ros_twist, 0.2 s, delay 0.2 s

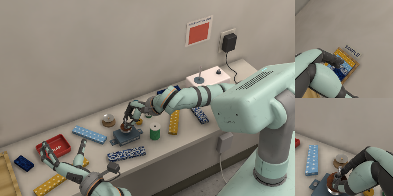R 558 -73 71, 18 53 -83, 95 -32 0, 3, tips 12 27 105, 13 49 106, 5 36 60. L 499 210 260, 83 -55 10, -53 -83 -18, 81, tips 13 10 103, 18 -89 104, 3 -89 105. Camera -55 514 974, 49 -55 -68, -75 -66 0

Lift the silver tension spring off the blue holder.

right_twist: {linear: {x: 0.000, y: 0.000, z: 0.000}, angular: {x: 0.00, y: 0.00, z: 0.00}}
right_gripper: {position: 0.008}
right_thumb: {thumb_x: -0.001, thumb_y: -0.014, thumb_z: 0.000}
right_index: {index_x: 0.000, index_y: 0.007, index_z: 0.001}
right_middle: {middle_x: 0.000, middle_y: 0.000, middle_z: 0.000}
left_twist: {linear: {x: 0.000, y: 0.000, z: 0.000}, angular: {x: 0.00, y: 0.00, z: 0.00}}
left_gripper: {position: 0.081}
left_thumb: {thumb_x: 0.000, thumb_y: 0.000, thumb_z: 0.000}
left_index: {index_x: 0.000, index_y: 0.000, index_z: 0.000}
left_middle: {middle_x: 0.000, middle_y: 0.000, middle_z: 0.000}
